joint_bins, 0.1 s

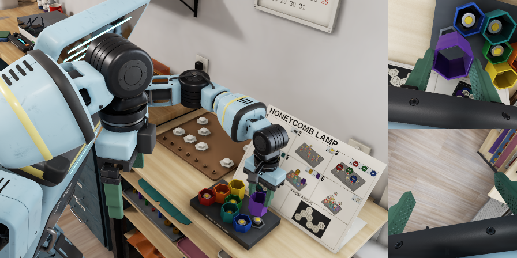R joints 11 139 53 98 -36 105 -134, 350 -255 499, 0 0 -100, 0 100 0, 110. L joints 117 23 -96 70 94 -86 99, 608 153 134, 0 0 -100, -79 61 0, 47. Torso joints 432. Base. Camera 509 -712 927, -10 83 -55, 99 15 4

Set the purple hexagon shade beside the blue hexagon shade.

128 128 128 128 128 128 128 255 128 127 128 127 128 128 127 96 128 128 128 128
